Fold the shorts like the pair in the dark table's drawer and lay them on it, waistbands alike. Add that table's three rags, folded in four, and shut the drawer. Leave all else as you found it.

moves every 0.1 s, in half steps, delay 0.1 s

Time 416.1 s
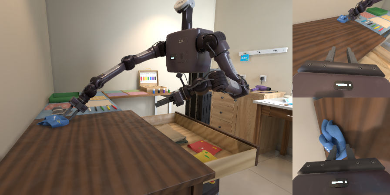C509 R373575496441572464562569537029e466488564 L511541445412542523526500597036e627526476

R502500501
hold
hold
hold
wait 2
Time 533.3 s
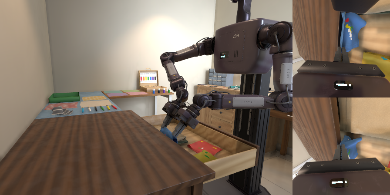C509 R523579465447578467573562530002e538482553 L533579439439578486572562531003e656534433

R531504513502500494500 L531502513502500494500
R534504512502500494500 L534506512502500494500
R534506512502500494500 L532506511502500494500
R532504511502500494500 L532506511502500494500
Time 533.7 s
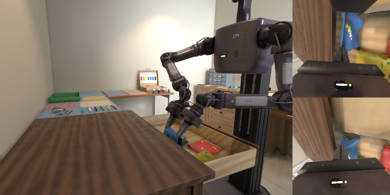C509 R530580468452582468576557532002e539483555 L541580442443581487575558532003e661534433

R532506511503500493500 L532506511503500493500
R534508512503500493500 L532508511503500493500
R534510512503500493500 L532512511504500491500
R532512511504502491500e502508494 L534512512504500491500
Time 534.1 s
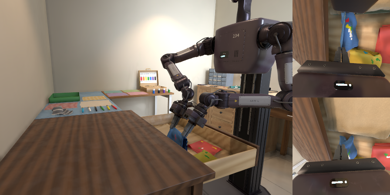C509 R537582470456584470578553533002e539485556 L547582444447584489578553533003e665533434

R532516511505500489500 L533514510504500491500
R531518509504500491500 L531518509504500491500
R531518509504500491500 L531520509505500489500
R530518511506500492500 L530520511503500488500
